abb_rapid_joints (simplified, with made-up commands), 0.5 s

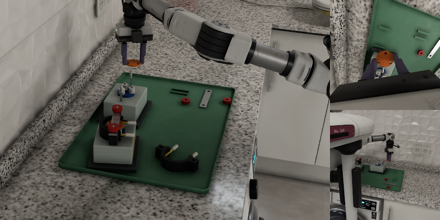R joints -25 106 95 63 74 93 16, 876 -78 1044, 0 0 -100, -80 -60 0, 47. Torso joints 663. Base. Camera 255 1425 1762, 28 -83 -48, -94 -34 5
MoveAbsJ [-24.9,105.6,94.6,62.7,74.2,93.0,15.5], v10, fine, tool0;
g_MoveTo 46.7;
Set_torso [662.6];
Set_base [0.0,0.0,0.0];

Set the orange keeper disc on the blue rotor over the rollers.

MoveAbsJ [-36.0,108.1,93.4,68.0,71.8,93.7,4.7], v200, fine, tool0;
g_MoveTo 36.7;
